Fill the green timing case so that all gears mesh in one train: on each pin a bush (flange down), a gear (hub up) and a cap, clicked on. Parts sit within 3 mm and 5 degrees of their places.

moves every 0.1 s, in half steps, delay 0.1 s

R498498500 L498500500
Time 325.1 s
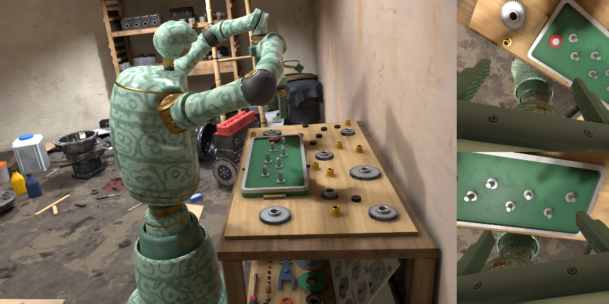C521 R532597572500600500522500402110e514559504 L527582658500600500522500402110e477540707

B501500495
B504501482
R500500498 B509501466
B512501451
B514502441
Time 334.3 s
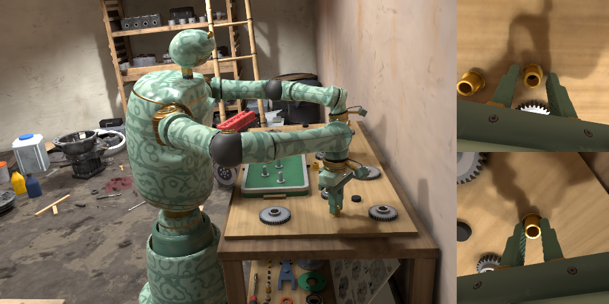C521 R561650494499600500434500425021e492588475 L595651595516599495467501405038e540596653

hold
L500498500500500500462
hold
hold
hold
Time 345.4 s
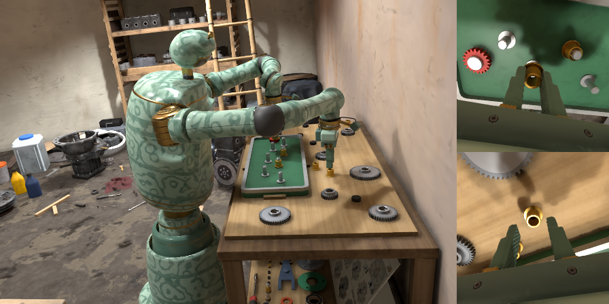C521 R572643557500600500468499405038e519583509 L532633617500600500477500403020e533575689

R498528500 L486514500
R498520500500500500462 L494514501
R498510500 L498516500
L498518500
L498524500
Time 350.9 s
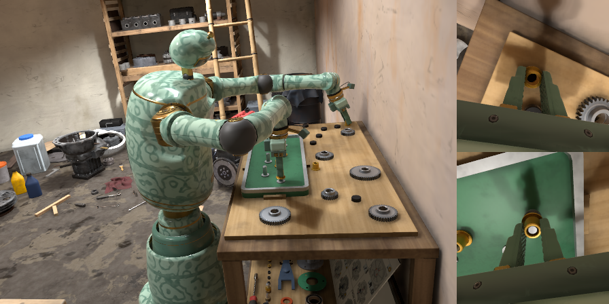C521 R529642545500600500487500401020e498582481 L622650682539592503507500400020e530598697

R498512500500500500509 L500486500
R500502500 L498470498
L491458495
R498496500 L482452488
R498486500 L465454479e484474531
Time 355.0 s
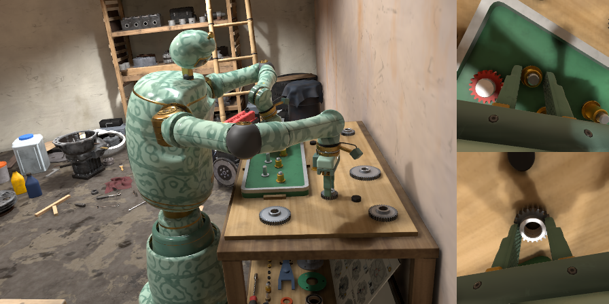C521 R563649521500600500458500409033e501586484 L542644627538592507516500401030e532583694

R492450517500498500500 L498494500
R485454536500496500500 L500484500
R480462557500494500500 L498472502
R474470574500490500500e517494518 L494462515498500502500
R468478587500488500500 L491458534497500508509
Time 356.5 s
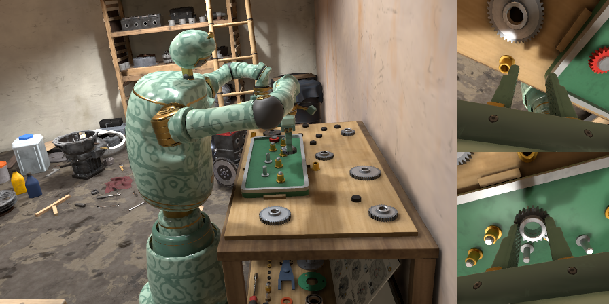C521 R541633581500600500488499401033e519578513 L520635668488599497516499401037e491585732

R470494587500490500500e519504574 L469530535500500516500
R472494575502492500500e513502565 L484528514499500510500
R479496553502494500500e506498546 L495518505
R488498532e504502530 L498506500502500502500
R494496515e502502514
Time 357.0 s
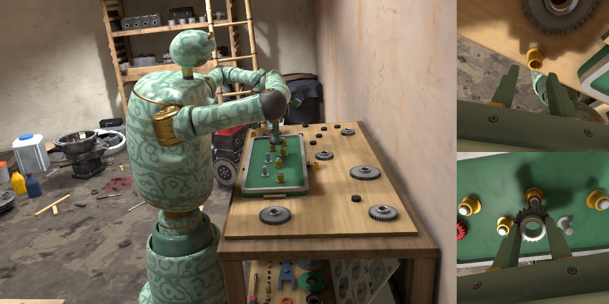C521 R532632604500600500497500400033e524578533 L512642676475597495516499401037e482589735

Re500500502 L500498500
hold
hold
R496498513500496500500 L498508498
R494500527500492500500 L498518498
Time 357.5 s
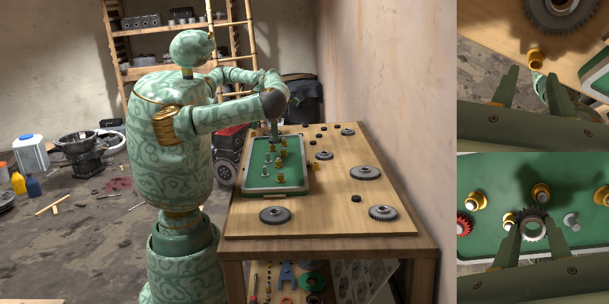C521 R532632605500600500497500400033e524578534 L512642676475597496517500401037e482589735

R492500544500488500500 L498528500
R491504550500486500500 L498532500
R493514535500490498500 L498528500
R496522517 L500518498500500498462
R499522504 L500508498
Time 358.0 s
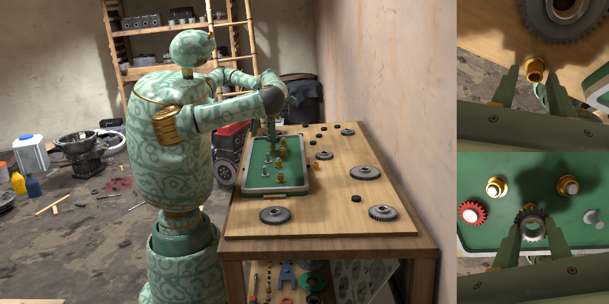C521 R530634615500600499507499400033e524578544 L512649676474597496517500401037e482590735

R498518500
R498516500
R498516500
R498516498
R498518498 L500498500
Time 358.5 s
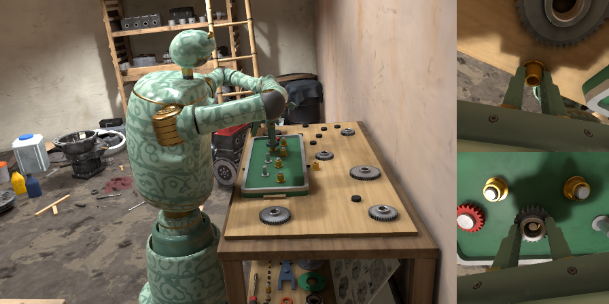C521 R530640616500600500507500400033e525582544 L512650676475597496517500401021e482590735

R500520500 L500488500
R500524500500500500510 L498474500
R500528500500500502508 L500454500
R498526498 L500438498
R498526498 L500444498
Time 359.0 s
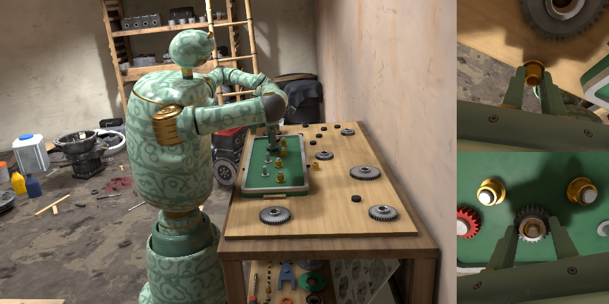C521 R530643616500600500507500400043e525584544 L512644676476597496517500401021e482589735

R498524498 L500462500
R498516498 L502482500
R498506498 L502494500
R498504498
R498504498500500500500
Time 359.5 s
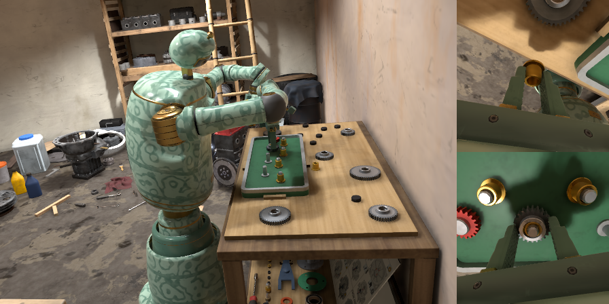C521 R530643616500600500507500400042e525584544 L512636676475597496517500401021e482588735

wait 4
L500500500
hold
L500500498
hold
hold
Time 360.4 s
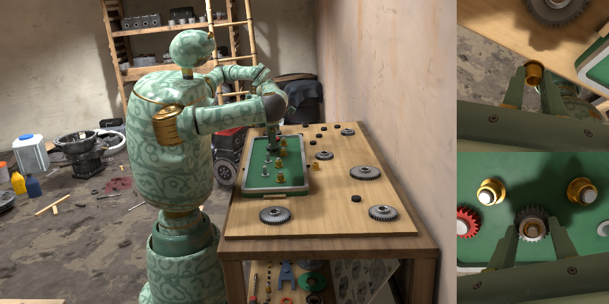C521 R530643616500600500507500400041e525584544 L512636676475597496517500401021e482588735

R500492500
R502478498e500494498 L500498498
R510466488 L500498486
R523464477500504498510 L502498469500502500500
R544470457499508496500 L502496445500504500500
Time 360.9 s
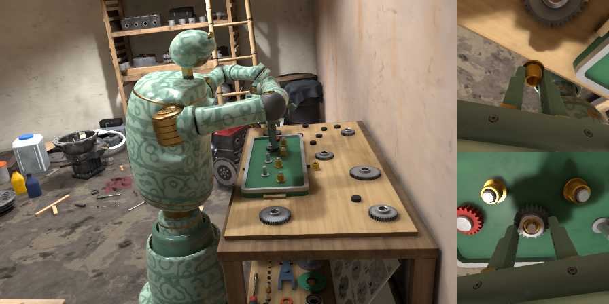C521 R532638614500600500507500400041e525581542 L512636673475597496516500401021e486587734

R563480443499510496500 L503496423500506500500
R571488433499512494500 L505496404498506500500e598476448
R577492428497514492500 L505494394498508500500e606472432
R576496427497516492500 L505492392498508500500
R576498427499518490500 L505494392498508500500
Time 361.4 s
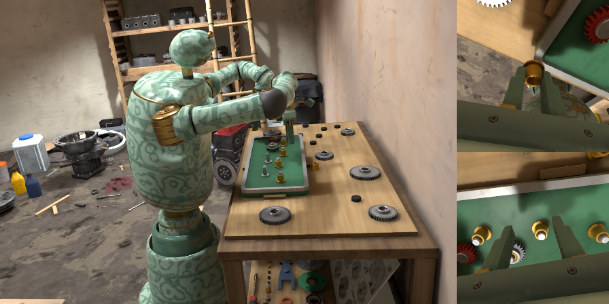C521 R548634600505600499497499400051e524577532 L514635653475597498511501401021e508582723

R578500426499518490500 L505496392498510500500
R579500428499518490500e496506472 L505494392498510498500
R579500428497520490500e497508480 L505494392498508498500
R577500428497520490500 L505494392498508500500
R577498428499518490500 L506494400498508500500
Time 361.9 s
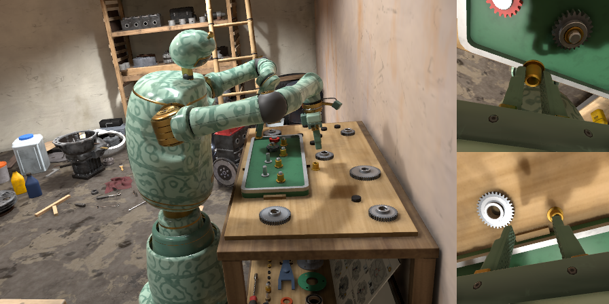C521 R570634579512599496479498402051e522578523 L516633624475597500502501400021e531578695

R577500428499516490500 L504494415498506498500
R577506428497516490500 L503496437
R573512433497514492500 L502498459
R563520445499512492500 L501498482
R550526456499510494500 L499498496500500500500
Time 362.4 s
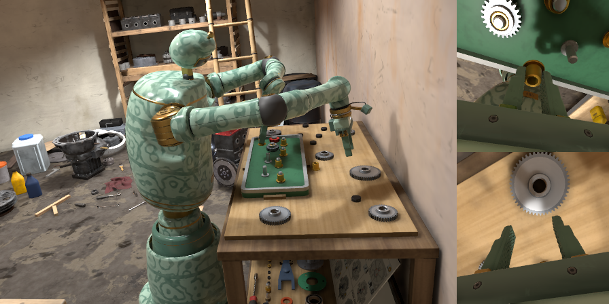C521 R592635559518598492464499407051e523580523 L517632603475597501497500400021e538576674

R531528473499506496500
R513526490499502496500
R506514497
R500504500
hold
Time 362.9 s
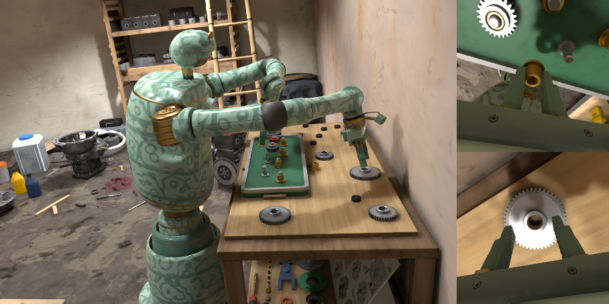C521 R600642552521597490459500409051e524585526 L518632603475597501497500400021e538576673

hold
L502500488
L506500473
L510500458e507508461
L511500452
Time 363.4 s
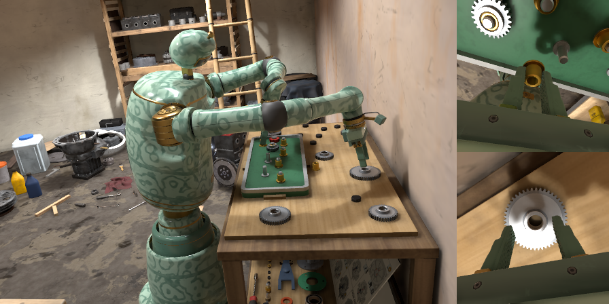C521 R600642553522597490459500409051e524585525 L518632600474597501497500400021e539576670

L510506458
L506512471
L502514486
R498500500 L499516496
R498512498 L498516500
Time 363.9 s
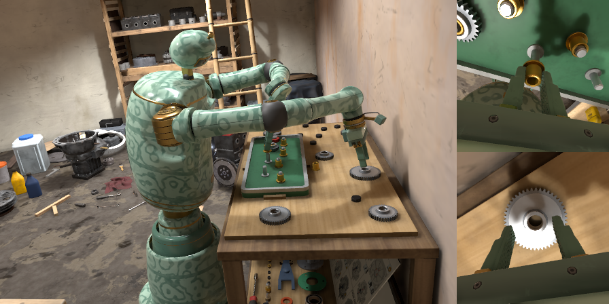C521 R600642553522597490459500409051e524585525 L521635590474597501497500400021e540579661

R497526496 L498516500
R498530498 L500522500
R498526500500502500460 L500528500
R498516500500502500460 L498528500
R498504500500500500460 L498524500500500500510
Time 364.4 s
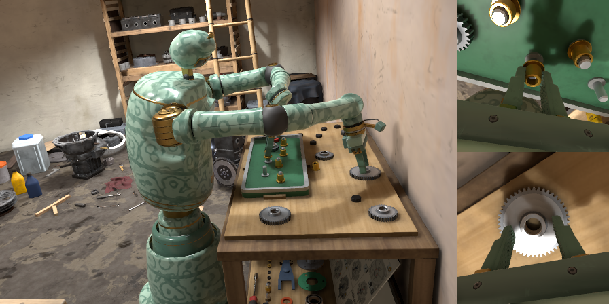C521 R600648552521597490458500409046e524588525 L521641590474597501497500400021e540582661

R498500500500500500490 L498512500500502500508
R498500500500500500490
R498500500500498500490
R498498500 L500496500
R498488500 L500484500
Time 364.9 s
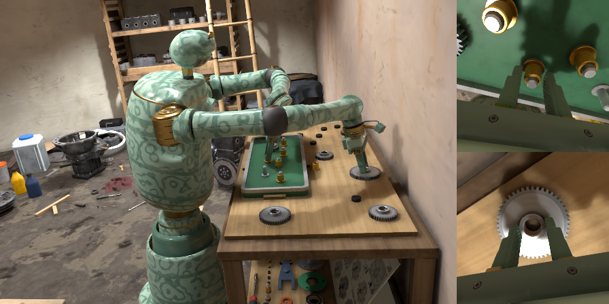C521 R600649552521597490458500409033e524589525 L521644590474597501496500400029e541585661

R498472500 L500474502
R492452503 L500466514
R479444509 L501464532500500498522
R460444520500496498500 L506470556499498496500e494486557
R443452528500492500500e486474460 L511478577499498494500
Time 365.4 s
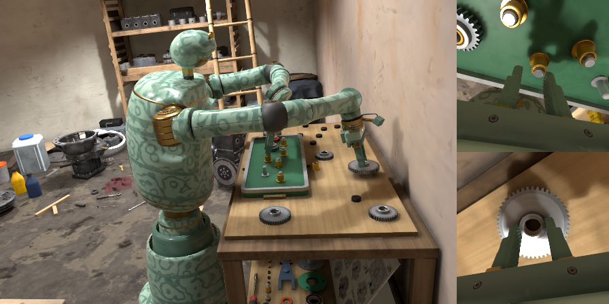C521 R598642553521597490459500409033e523584523 L522638594475597501496500400040e540579665

R424464537500490500500e486480458 L513488593501500494500
R413474543500488500500 L514492599501502494500
R406480546500486500500 L514496601501500492500
R404484546500486500500 L515500603501500490500
R402488546500486502500 L517500603501500490500
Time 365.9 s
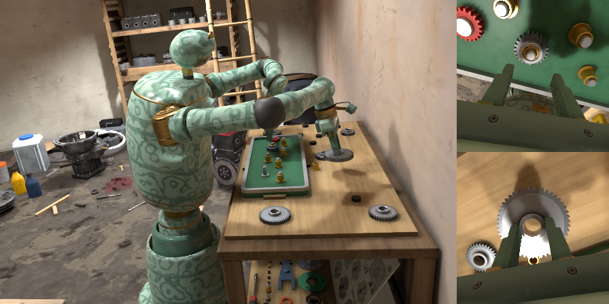C521 R577634563523597492469500405033e519578511 L525634618482598500497499400051e533578690

R402488548500484502500 L517500603501500492500
R402488548500484500500 L517500603503500492500
R404488546500486500500 L517500603503502490500
R411490543500488500500e503498510 L515500603501502490500
R422490537500490500500 L515502603501500490500
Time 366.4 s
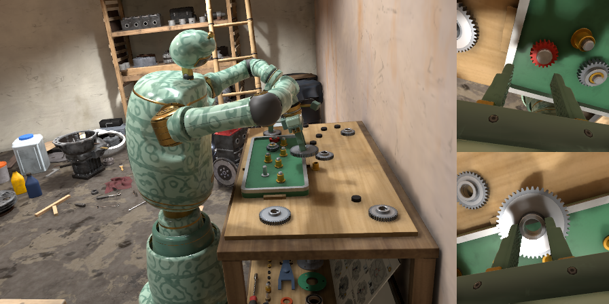C521 R551632575523597496482500402033e517574509 L530635646491600500497500400051e516580716

R441492529 L516506601501500492500
R462494518500498502500 L516512597501500492500
R481494509 L514520583
L509528565501500496500
L506528542501500496500
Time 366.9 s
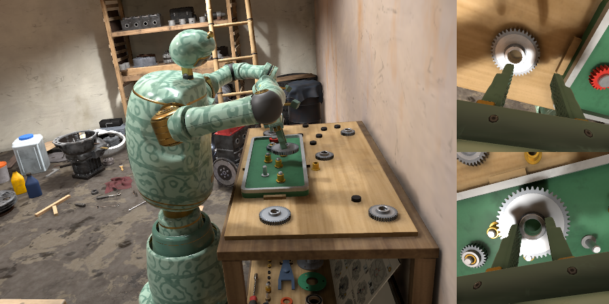C521 R537631581523597497487500401033e518574512 L533637672498600499496499400051e493586731

L503524520
L501514506
R498496500500498498500
L498500500
R498494500
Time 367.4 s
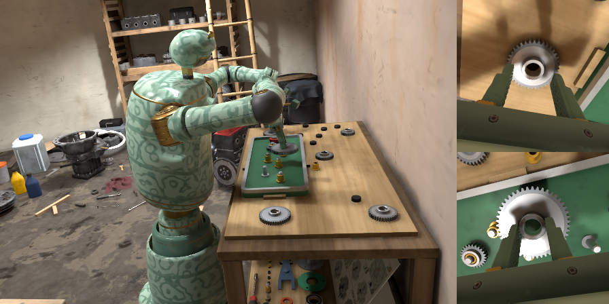C521 R537631581523597497487500401033e518574512 L534643678500600500496500400051e488588733

hold
hold
L498498500
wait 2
R500494514 L496506501
R500494530 L496516499
R499494553500498500500 L496526499
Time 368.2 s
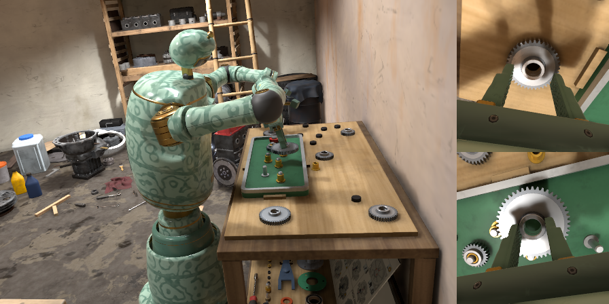C521 R538631583523597497487500401033e519574513 L534644678500600500497500400051e488588733

R501496566500496500500 L496530501
R501498566 L498524500
R500502557502498498500 L498516500500500498460
R499514535 L498508498500500498460
R498522512 L498502498500500500460
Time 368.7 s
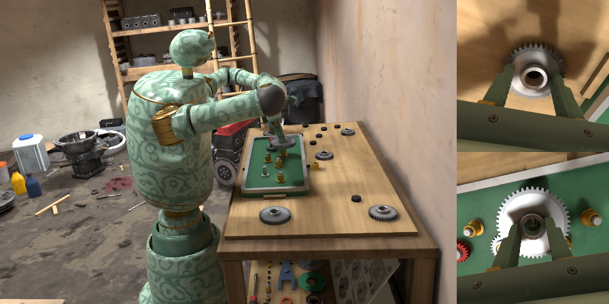C521 R538633600524597498490500401033e523575529 L534650678500600500497500400033e488590733

R498520502 L500504500500500500490
R498514500 L500502500500500500490
R498512500 L500502500500500500490
R498512500e502514502
R498514500e502516502 L500492500
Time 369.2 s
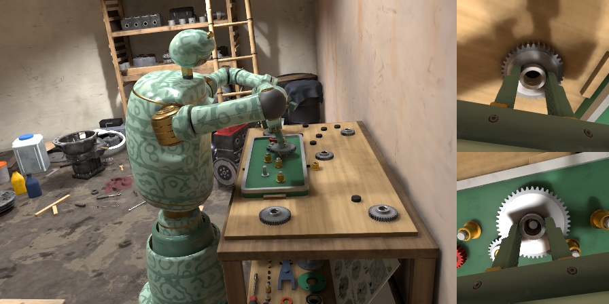C521 R538638600524597498490500401033e523577530 L534650678500600500496500400033e488590733

R500520500500500502510 L498476500
R500516498500500502508 L498450498
R498508498 L500434498
L502438500
L502456500
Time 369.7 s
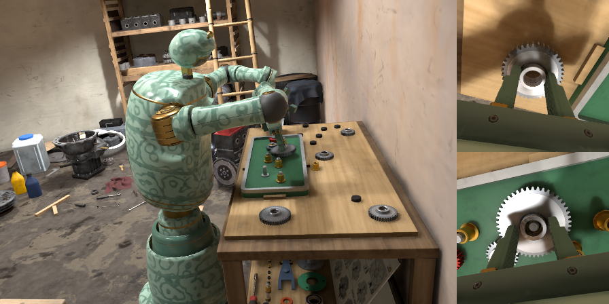C521 R538640600524597498490500401042e524580530 L533638678500600500496500400033e488588733

L500476500
L500490500
hold
hold
hold
R500504498502498514500
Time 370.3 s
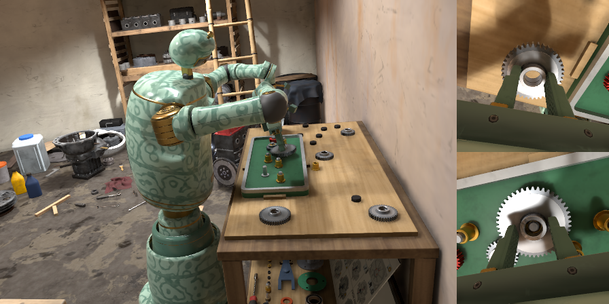C521 R538640600524597498490500401042e524580530 L534636678500600500496500400033e488587733

R500502498502498526500
R500500498502500530500
R498498498504502530500
R498504498503500518500
R500514500
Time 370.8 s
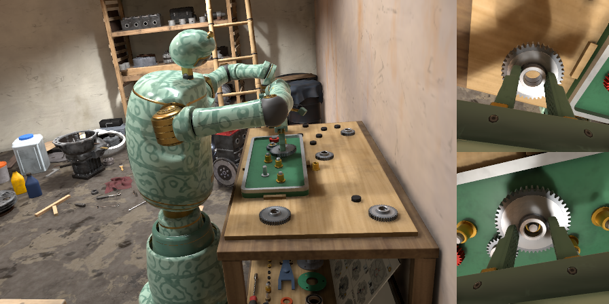C521 R538641600500600500490500400041e524583529 L534636678500600500496500400033e488587733

R498520500
R498522498
R498524498
R498522498
R498524498
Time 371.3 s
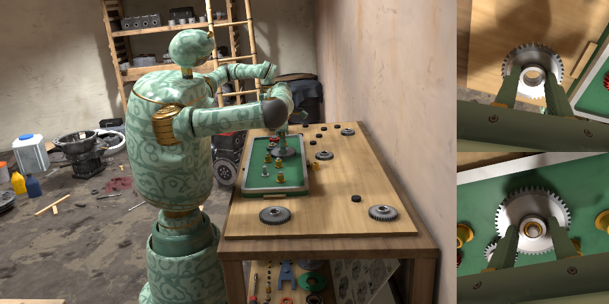C521 R538643600501600500490500400041e524584529 L533636678500600500496500400033e488587733

R498522498
R498514498
R498506498
R498504498
hold
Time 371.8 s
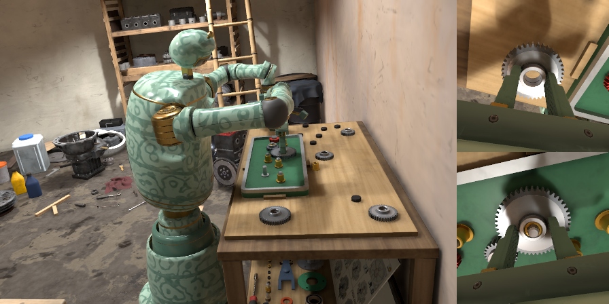C521 R538643600500600500490500400041e524584530 L534636678500600500496500400033e488587733

hold
hold
R498490498 L500494488
R500478498 L500494472
R510474486 L501492451500504500500
R522472473500502500497 L503490433500506500500
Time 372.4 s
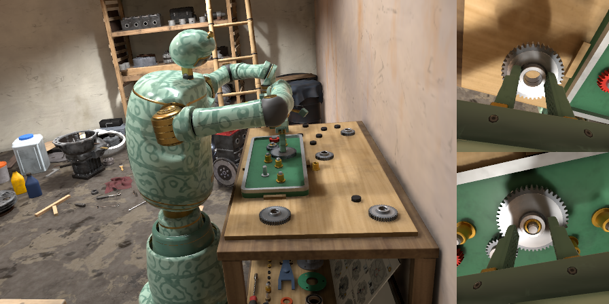C521 R539640600500600500491500400041e524582529 L534635674500600500496500400033e491587732

R540480454e494492469 L506488416500508500500
R556488438500502500500e492498461 L507486406500510500500
R562496426 L504488413500508500500
R564500424500502500500 L501488425498506500500
R559506431500504500500 L500490445498504498500
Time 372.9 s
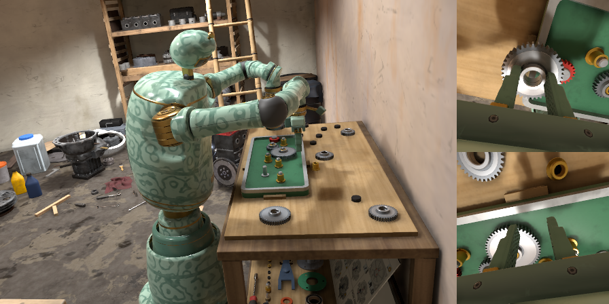C521 R554637582499600500489500401038e522580518 L536633649500600500488500401033e514583717

R550512442 L501492467
R533518461 L500496486500502500500
R517518479 L499496496
R507510493
R500502498 L498496500
